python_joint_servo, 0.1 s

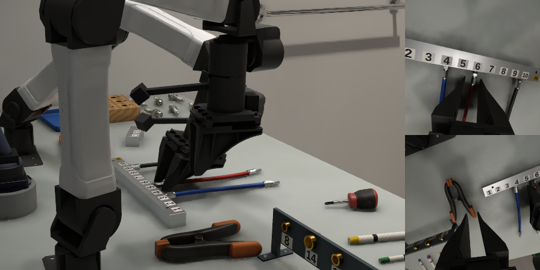R joints 19 -1 106 76 90 23, 267 -210 919, -2 0 -100, 8 100 0, 21. L joints 47 49 62 84 82 53, 276 -19 823, -28 10 -95, -11 98 13, 30. Camera -97 -1124 1278, 36 88 -30, 93 -37 2
right.servo_j([0.328, -0.013, 1.847, 1.323, 1.564, 0.406])
right.gripper.move(0.021)
left.servo_j([0.820, 0.856, 1.088, 1.469, 1.428, 0.931])
left.gripper.move(0.030)

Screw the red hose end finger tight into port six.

left.servo_j([0.820, 0.856, 1.094, 1.465, 1.428, 0.931])
left.gripper.move(0.019)
